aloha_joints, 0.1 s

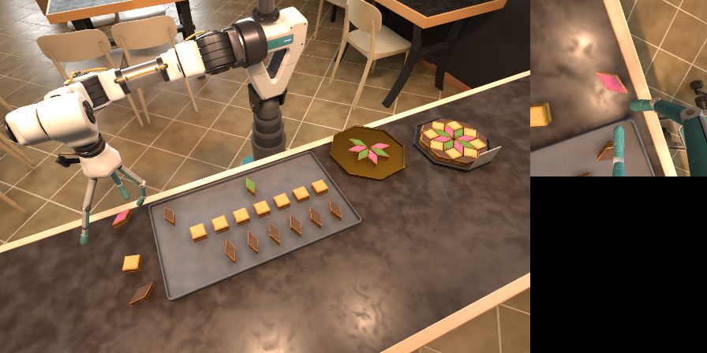R joints 133 101 -101 95 -94 114 48, 359 -588 67, 0 1 -100, -59 81 1, 111, tips 0 -138 177, 21 12 200, -21 12 200. Torso joints 240. Base. Camera 950 -452 721, -59 26 -77, 44 90 -4
[2.324, 1.762, -1.754, 1.665, -1.641, 1.997, 0.842, 0.64, 0.000, -0.138, 0.177, 0.021, 0.012, 0.200, -0.021, 0.012, 0.200, 0.240, 0.000, 0.000, 0.000]

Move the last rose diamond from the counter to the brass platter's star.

[2.278, 1.784, -1.744, 1.590, -1.698, 1.947, 0.806, 0.64, 0.000, -0.137, 0.178, 0.021, 0.012, 0.200, -0.021, 0.012, 0.200, 0.240, 0.000, 0.000, 0.000]
